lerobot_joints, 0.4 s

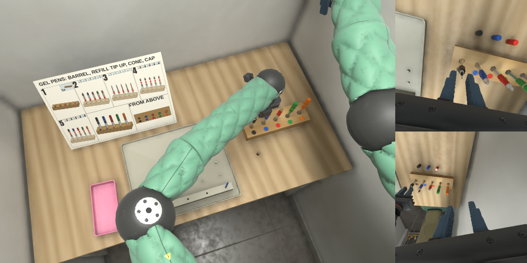R joints 108 -13 114 45 51 101 -46, 993 -385 412, -30 -8 -95, 28 -96 -1, 30. L joints 93 9 -106 77 96 -75 61, 854 -134 140, 0 0 -100, -8 -100 0, 20. Torso joints 710. Base. Camera 534 220 1068, 34 -14 -93, -38 -92 0
{"right_j1.pos": 108.4, "right_j2.pos": -12.7, "right_j3.pos": 114.2, "right_j4.pos": 45.3, "right_j5.pos": 51.1, "right_j6.pos": 101.4, "right_j7.pos": -45.9, "right_grip.pos": 27, "left_j1.pos": 93.0, "left_j2.pos": 9.4, "left_j3.pos": -105.9, "left_j4.pos": 76.6, "left_j5.pos": 96.1, "left_j6.pos": -75.5, "left_j7.pos": 61.3, "left_grip.pos": 18, "t1.pos": 710.0, "forward.pos": 0.0, "left.pos": 0.0, "turn_left.pos": 0.0}

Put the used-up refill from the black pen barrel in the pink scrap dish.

{"right_j1.pos": 108.5, "right_j2.pos": -12.6, "right_j3.pos": 114.2, "right_j4.pos": 45.3, "right_j5.pos": 51.0, "right_j6.pos": 101.5, "right_j7.pos": -46.0, "right_grip.pos": 27, "left_j1.pos": 92.2, "left_j2.pos": 9.2, "left_j3.pos": -106.0, "left_j4.pos": 76.3, "left_j5.pos": 95.4, "left_j6.pos": -74.9, "left_j7.pos": 61.3, "left_grip.pos": 18, "t1.pos": 709.5, "forward.pos": 0.0, "left.pos": 0.1, "turn_left.pos": 0.0}
